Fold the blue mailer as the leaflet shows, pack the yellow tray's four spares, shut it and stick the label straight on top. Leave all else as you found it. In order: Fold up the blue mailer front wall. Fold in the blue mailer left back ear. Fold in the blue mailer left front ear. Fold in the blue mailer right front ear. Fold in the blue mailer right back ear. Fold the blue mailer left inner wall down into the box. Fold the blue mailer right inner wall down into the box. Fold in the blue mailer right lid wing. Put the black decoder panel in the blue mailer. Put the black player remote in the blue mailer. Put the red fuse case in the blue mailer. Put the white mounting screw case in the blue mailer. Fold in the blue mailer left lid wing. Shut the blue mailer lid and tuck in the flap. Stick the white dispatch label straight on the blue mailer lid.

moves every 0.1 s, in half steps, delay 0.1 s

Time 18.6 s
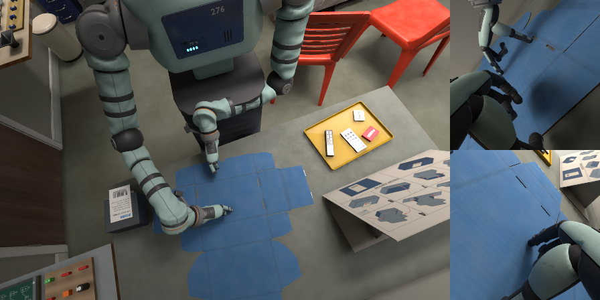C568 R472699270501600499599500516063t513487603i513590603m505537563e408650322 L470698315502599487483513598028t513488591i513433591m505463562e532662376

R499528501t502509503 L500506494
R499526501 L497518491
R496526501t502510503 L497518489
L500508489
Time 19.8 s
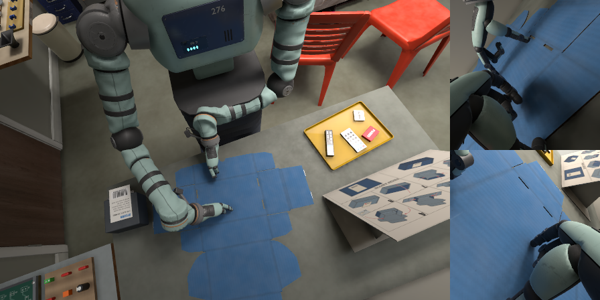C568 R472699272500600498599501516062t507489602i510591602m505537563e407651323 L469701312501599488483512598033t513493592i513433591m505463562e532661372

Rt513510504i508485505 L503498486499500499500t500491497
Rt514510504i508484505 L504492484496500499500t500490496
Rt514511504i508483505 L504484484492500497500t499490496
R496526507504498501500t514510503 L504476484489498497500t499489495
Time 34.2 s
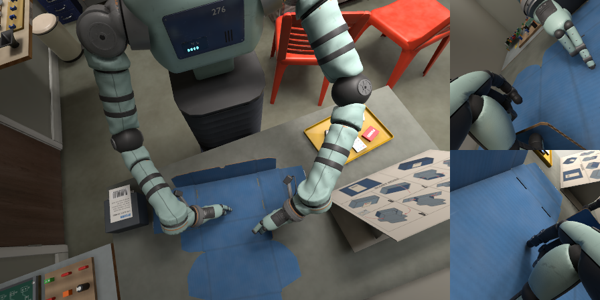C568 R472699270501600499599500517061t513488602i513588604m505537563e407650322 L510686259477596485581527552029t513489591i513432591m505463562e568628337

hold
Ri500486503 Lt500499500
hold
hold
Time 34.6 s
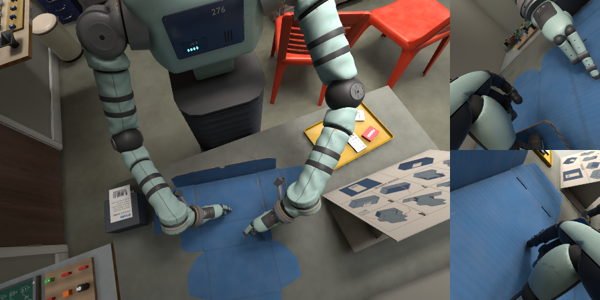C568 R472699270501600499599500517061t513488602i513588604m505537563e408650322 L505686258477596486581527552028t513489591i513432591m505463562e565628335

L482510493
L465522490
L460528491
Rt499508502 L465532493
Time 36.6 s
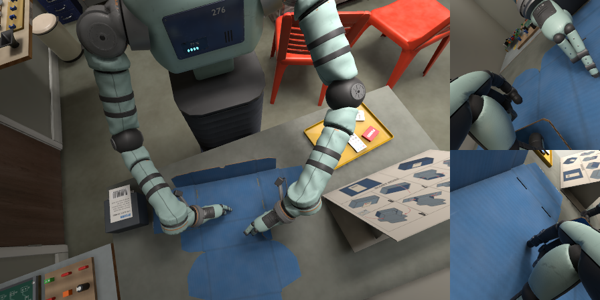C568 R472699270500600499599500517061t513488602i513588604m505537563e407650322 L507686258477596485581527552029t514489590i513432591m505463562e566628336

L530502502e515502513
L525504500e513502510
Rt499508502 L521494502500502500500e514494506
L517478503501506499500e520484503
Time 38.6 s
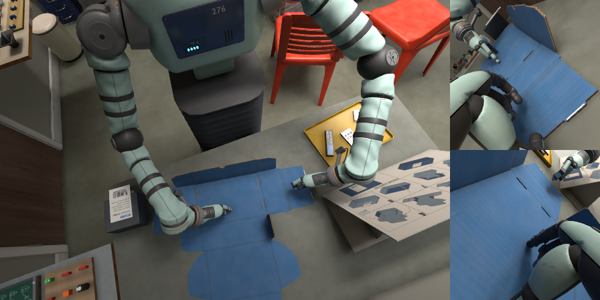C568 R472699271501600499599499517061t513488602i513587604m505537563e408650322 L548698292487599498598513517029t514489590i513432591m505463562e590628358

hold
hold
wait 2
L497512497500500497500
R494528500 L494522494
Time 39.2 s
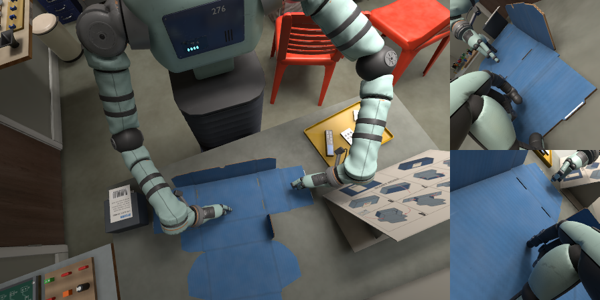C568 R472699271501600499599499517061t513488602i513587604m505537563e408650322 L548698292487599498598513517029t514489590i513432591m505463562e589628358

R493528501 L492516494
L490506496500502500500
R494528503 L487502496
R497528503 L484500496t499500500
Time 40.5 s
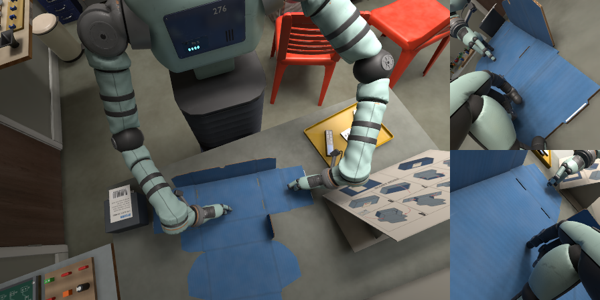C568 R473699271501600499599499517061t512488602i513586604m505537563e407650322 L546700291488599498598512517032t514492592i513432591m505463562e588629357

L484472496497500514500t498490496
L483466494498500518500t498490495
Rt501509502 L479460496498502521500t498490495
L472460494498502516500
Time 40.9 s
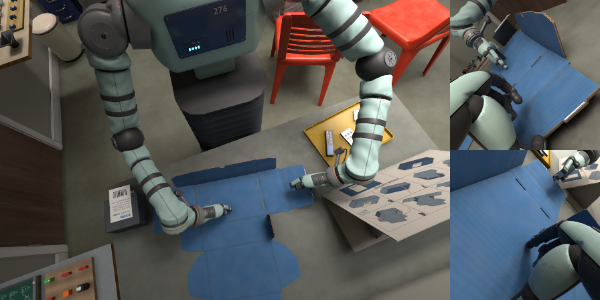C568 R473699271502600500599498517061t513488602i513585604m505537563e407650322 L546694291478598496596522517030t514491592i513432591m505463562e589629359

L462464493t498491495
L453468490e506488492
L449474488
R494528500i502488503 L448482487t499499499
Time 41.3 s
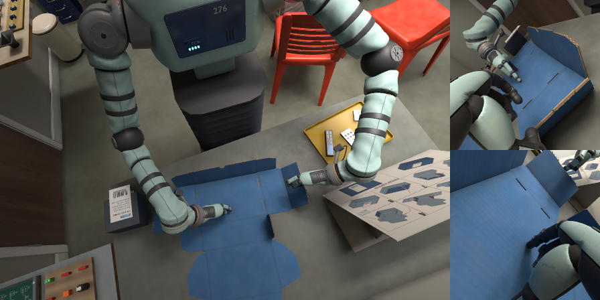C568 R473699271501600499599499517061t512488602i512586604m505537563e407650322 L540685291475597495595526516021t513482588i513432591m505463562e592626359

Rt503508502 L458488488
R493528501 L497496497t499504501
L540508503t499505501
L557522506t499506502
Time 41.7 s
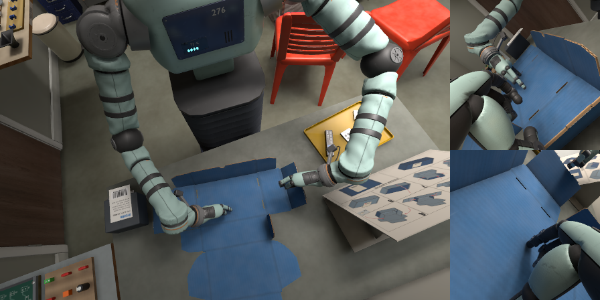C568 R473699271501600499599500517060t513489602i513587604m505537563e407651322 L536683290474596496595527516022t512482588i513432591m505463562e591625357

Rt502506501 L552528508500500500500t500508503i499498501
L530508507t501512508i499492507
L507482510500500497500t501511509i500491508
Rt503505501 L491464520501500493500i500494506
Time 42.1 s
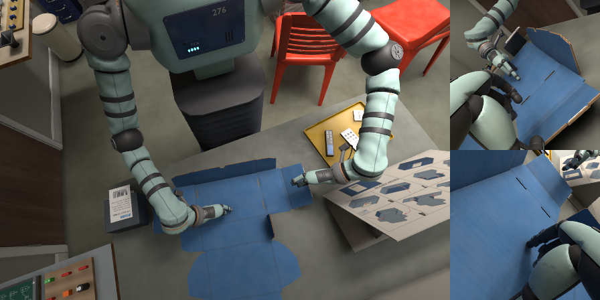C568 R473699271501600499599499517060t513489602i513587604m505537563e407651322 L545686292474596495595527516035t512493594i512427596m505463562e593626361

L481456532503500492500
L468458545501500493500e531460526
L457466556501500493500
L450478563503500492500
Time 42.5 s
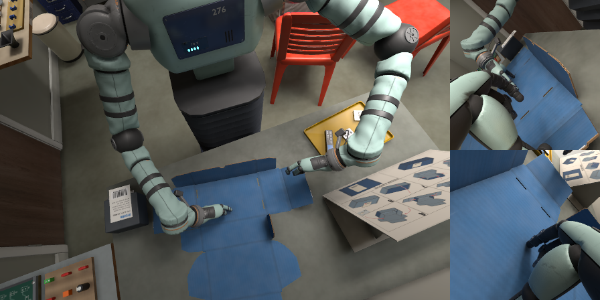C568 R473699270501600499599499517060t513489602i513587604m505537563e407650322 L541677301480598496596521517042t513498599i513423600m505463562e599619366

R494528503 L446492565503500492500
L453508560503502492500
L463524553503502492500
L476544538503500492500
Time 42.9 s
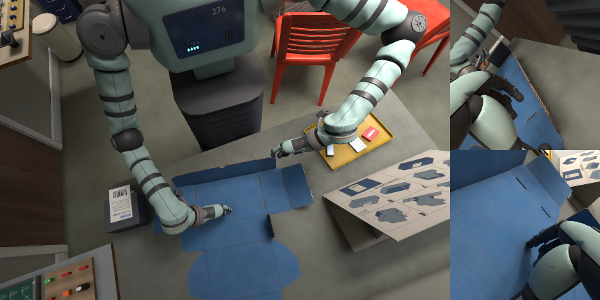C568 R473699271501600499599499517060t513489602i513587604m505537563e408650322 L531677315487599497598513516042t513498599i513423600m505463562e603615371

L487556524504500493500
L494554508503500494500
Rt503505501 L499548499500500494500
Rt504505501 L499536496
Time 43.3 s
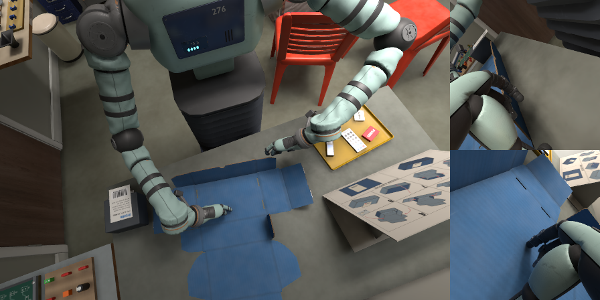C568 R473699271501600499599499517060t513489602i513587605m505537563e408650322 L528689320492600498598508517042t513498599i513423600m505463562e601620372

L499522496500500497500
L499510496
L499502496501500499500
hold
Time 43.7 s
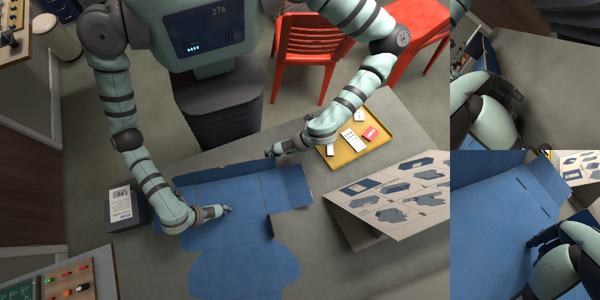C568 R473699270501600499599499517060t513489602i513587605m505537563e408650322 L528694320494600498598506517042t513498599i513423600m505463562e599623371

hold
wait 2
L497496497
hold
hold
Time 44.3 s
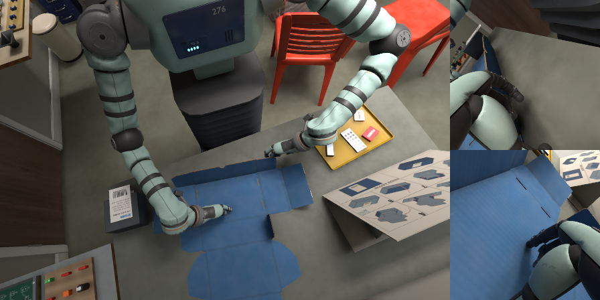C568 R473699270501600499599499517060t513489602i513587605m505537563e408650322 L528693320494600499598506517042t513498599i513423600m505463562e599623371

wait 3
Ri501487503 L505500465501500501500
L510502434t500502502i500497503
L509494432t500503503
Ri501487502 L503486443500500500500
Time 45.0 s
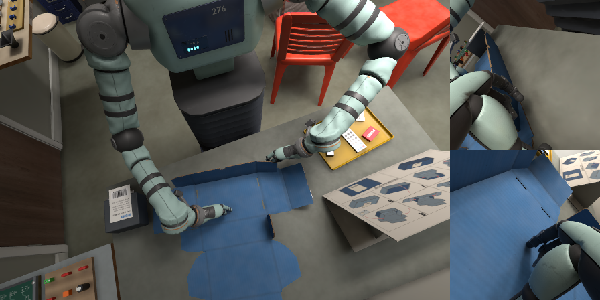C568 R473699271501600499599499517060t513489602i513586605m505537563e408650322 L530693313493600499598507517043t513498599i512422600m505463562e597624367

L493484450t500503504i500498503
L482482450t499501503
L468484456t495503502i500498502
L458486463t494499502i500496501
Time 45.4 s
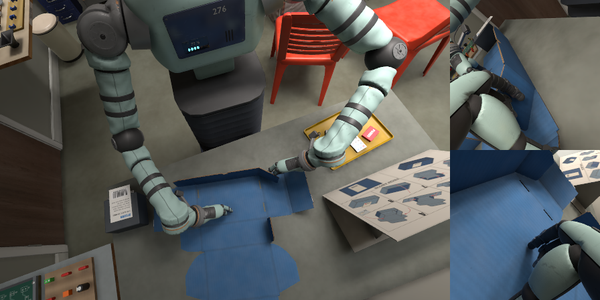C568 R473699270500600499599500517060t513489602i510586604m505537563e408650322 L529691303493600499598507517051t520506603i513420605m505463562e593624360

Ri505488503 L452490477t496503500i500491498
Ri506487503 L452496491t499500500i500493498
L453500501t500504499i500489496
Ri506487504 L456504510t500504499i500490496
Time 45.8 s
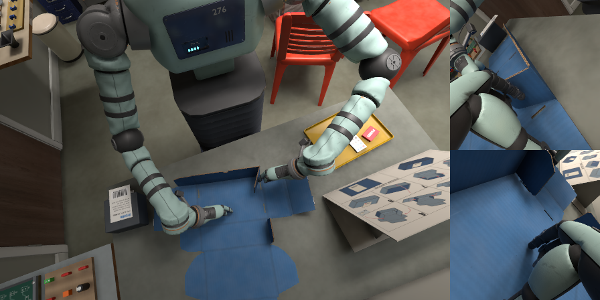C568 R473699270500600499599500516060t514489602i510587604m505537563e408650322 L520689297493600499598507517054t513507604i513416605m505463562e588625353

Ri507487504 L460506517i500491496
L464508521i500496498
Ri507487503 L472510522i501500500
L477510522i501504502e499504501
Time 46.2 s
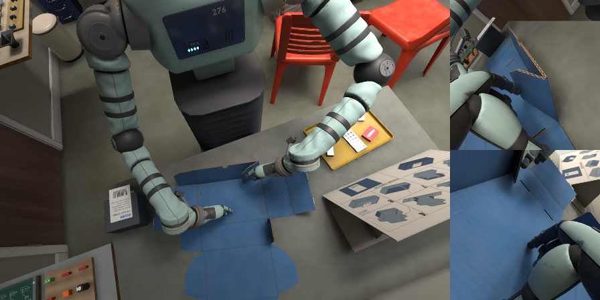C568 R473699270500600499599500516059t514490602i511587604m505537563e408650322 L511691300493600499598507517062t513510603i513407601m505463562e585627352

L483508520i501507503
L489506517i500508503
Rt502505500i507487503 Li500508503
L499500501i501508502
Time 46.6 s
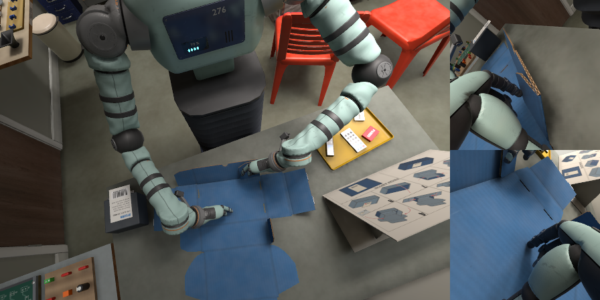C568 R473699270500600499599500516060t515490602i512587604m505537563e408650322 L508693305493600499598507517060t513511603i513413604m505463562e585628352

L504494490i501508502
L512490477i501507501
L520486472
L529484472
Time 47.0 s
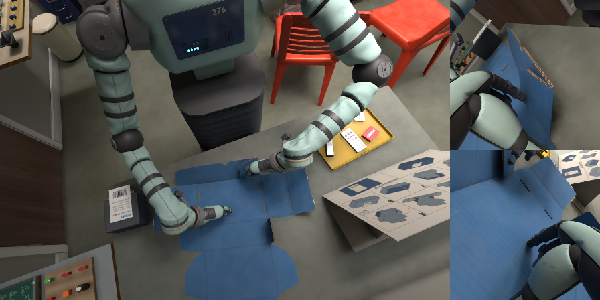C568 R473699270500600499599500516060t515490602i513588604m505537563e408650322 L509692303493600499598507517056t513511603i513421606m505463562e585627352

Rt501505501 L537486475i500501501
L540488481i500498500
L540492489i500491499
L538496496i500489498
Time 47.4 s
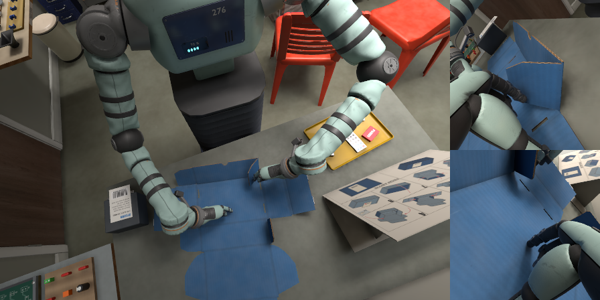C568 R473699270500600499599500516060t515490602i513588604m505537563e408650322 L517689298493600499598507517055t513510603i513422606m505463562e587625352

L535500502
L530500505i500496499
Rt501506501 L516500504
hold
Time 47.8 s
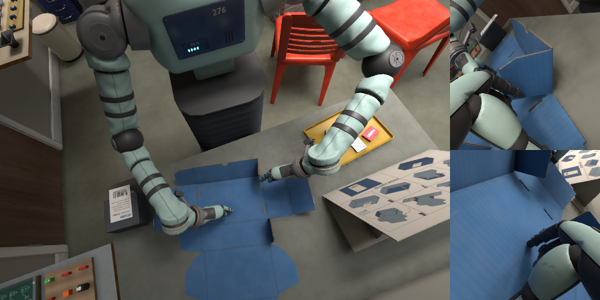C568 R473699270500600499599500515060t514490602i513588604m505537563e408650322 L525689298493600499598507517060t513511603i513412604m505463562e591624355

hold
Rt500506501
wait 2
L497498500
L499498501
L499498501
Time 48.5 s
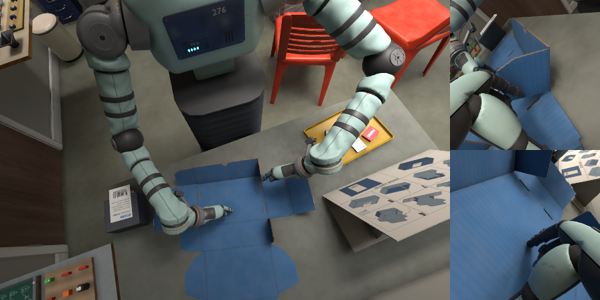C568 R473699270500600499599500515059t514490602i513588604m505537563e408650322 L526689298493600499598507517061t513510603i513411604m505463562e591624356

L497498500
hold
hold
hold
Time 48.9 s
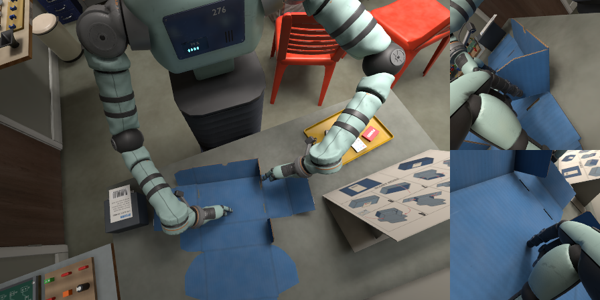C568 R473699270500600499599500515059t514490602i513588604m505537563e408650322 L526689298493600499598507517061t513510603i513411604m505463562e591624356

Rt499506501
R494526508
R493508510 L503488500
R493486510t498507503i503487504 L506474500
R494472506t500509500i499489498 L504454496500502497500
R497462503t500508496i496497495 L501436493
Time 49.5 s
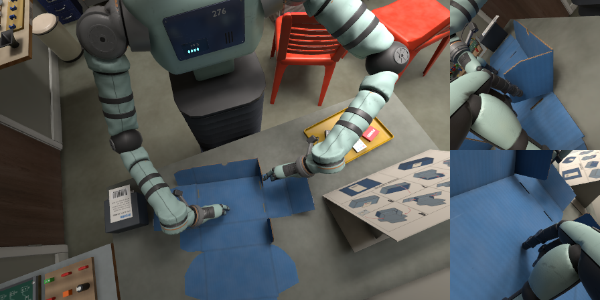C568 R472697270500600500599500516049t513495604i517578607m505537563e406650322 L527686298493600499598507517061t513510603i513411604m505463562e592622356

R494448506 L483430486500502497500
R486434508500500497500t500505499i499500500m500500499e477490494 L465432478500504497500
R469428514501502496500t500515499i500486498m500500497 L446450474501504496500
R453432521t498499499i500500498m501500500 L431472473
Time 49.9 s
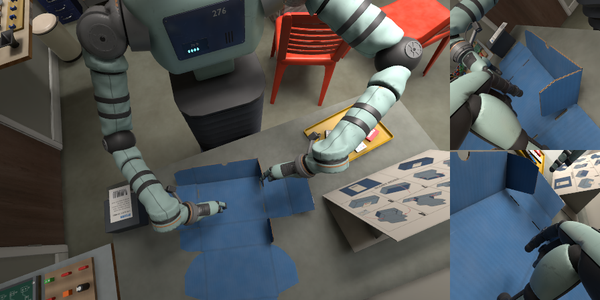C568 R470685272501600500599499516040t513504601i513576603m505537562e402648321 L522671294496600499599504514061t513511603i513411604m505463562e593614351

R440446531501502499500i500504497m500500501 L417492472500502497500
R432464545t500492498 L410506477500502497500
R429480556501500499500 L414518481500502497500
R427492563503502497500t500499499e436500563 L424526482500502497500
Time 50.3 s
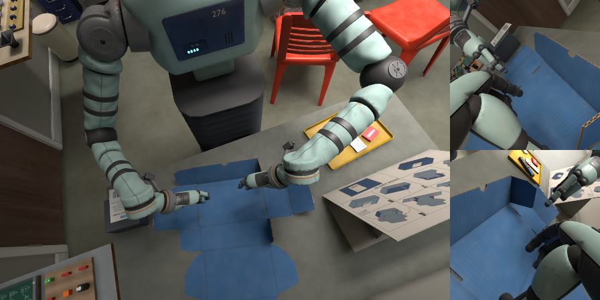C568 R457675279502600499599498515041t512503599i513576600m505537562e388645325 L504671287498600501599501513061t513511603i513411604m505463562e582614338

R429498567e439500574 L444544488499502499500
R430500569501500499500t500499500e440494576 L463562494
R430502569501500499500e441488580 L483572497
R432504567501502499500t501500500e448486584 L497576500
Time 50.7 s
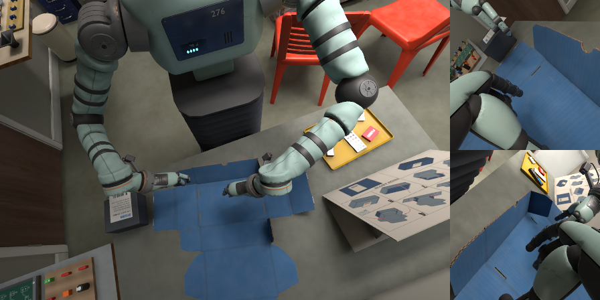C568 R441675293504600500599496514042t512502599i513576600m505537563e373645341 L492682285500600501599500511061t513510603i513411604m505463562e569620333

R443514565501502499500 L503566503
R456530560 L503552503
R470546546501502499500 L501534501
R484556532 L501520501
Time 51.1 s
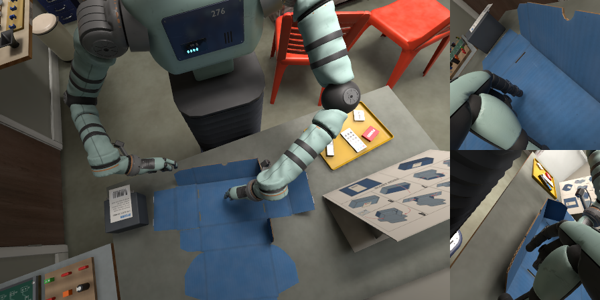C568 R429680307505600500599495512042t513502599i513576600m505537563e365642359 L492696284499600501599501511061t513510603i513411604m505463562e563629335

R496558518501500499500e525526534 L503516503
R500552506e528526520 L503518503
R501536501500500500500 L501520501
R503522500 L503526503
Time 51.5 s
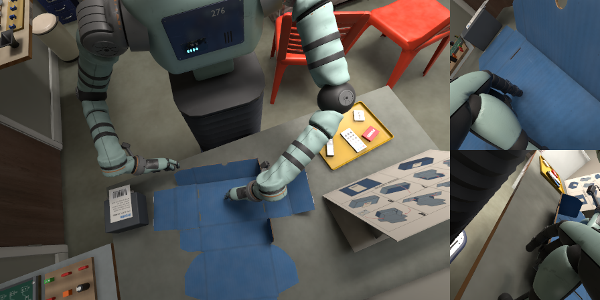C568 R427692310507600501599493512042t513502599i513576600m505537563e369647368 L492699284499600500599501512063t513512603i513411604m505463562e561631336

R501512499 L504528504
Lt500497501
L504528501t501496501
hold
